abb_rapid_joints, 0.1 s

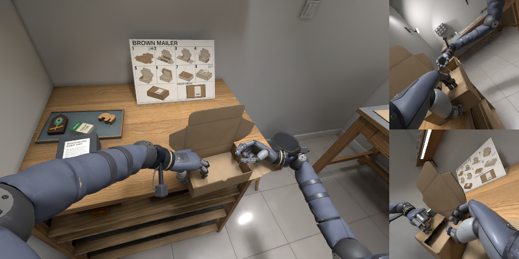R joints 22 14 3 75 98 -71 -7, 576 -132 893, -17 97 -18, 95 21 21, 11, tips 20 36 123, 23 63 125, 7 61 125, -10 41 65, -21 39 59. L joints 104 31 -133 87 0 33 82, 542 60 880, 1 -27 -96, -6 96 -27, 45, tips 15 -18 124, 24 -77 125, 6 -79 125, -10 -40 65, -21 -40 59. Torso joints 654. Base. Camera 236 213 1437, 66 -28 -70, -28 -95 11
T_ROB_R: MoveAbsJ [21.9,14.3,2.8,75.5,98.1,-70.8,-6.8], vmax, fine, tool0;
T_ROB_R: g_MoveTo 11.5;
T_ROB_R: Set_thumb [20.4,35.6,123.4];
T_ROB_R: Set_index [23.2,62.8,125.3];
T_ROB_R: Set_middle [6.6,61.5,124.6];
T_ROB_R: Set_ring [-9.8,40.6,64.7];
T_ROB_R: Set_little [-21.3,38.8,58.7];
T_ROB_L: MoveAbsJ [103.6,31.5,-133.3,86.6,-0.5,33.4,82.5], vmax, fine, tool0;
T_ROB_L: g_MoveTo 45.1;
T_ROB_L: Set_thumb [15.1,-17.7,124.5];
T_ROB_L: Set_index [23.7,-76.7,125.1];
T_ROB_L: Set_middle [6.2,-78.9,125.3];
T_ROB_L: Set_ring [-10.3,-40.4,64.6];
T_ROB_L: Set_little [-21.3,-39.6,58.6];
Set_torso [653.7];
Set_base [0.0,0.0,0.0];

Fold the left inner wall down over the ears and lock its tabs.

T_ROB_R: MoveAbsJ [22.0,14.0,2.8,74.4,98.0,-70.9,-7.5], vmax, fine, tool0;
T_ROB_R: g_MoveTo 16.1;
T_ROB_R: Set_thumb [14.9,31.2,124.2];
T_ROB_R: Set_index [23.3,62.8,125.3];
T_ROB_R: Set_middle [5.8,62.3,125.0];
T_ROB_R: Set_ring [-9.9,40.6,64.0];
T_ROB_R: Set_little [-21.0,38.8,58.8];
T_ROB_L: MoveAbsJ [107.3,26.5,-137.4,86.5,-7.3,31.7,92.3], vmax, fine, tool0;
T_ROB_L: g_MoveTo 36.3;
T_ROB_L: Set_thumb [15.0,-23.6,123.5];
T_ROB_L: Set_index [23.6,-72.8,125.2];
T_ROB_L: Set_middle [6.2,-74.9,124.7];
T_ROB_L: Set_ring [-10.3,-40.5,64.2];
T_ROB_L: Set_little [-21.1,-39.5,57.7];
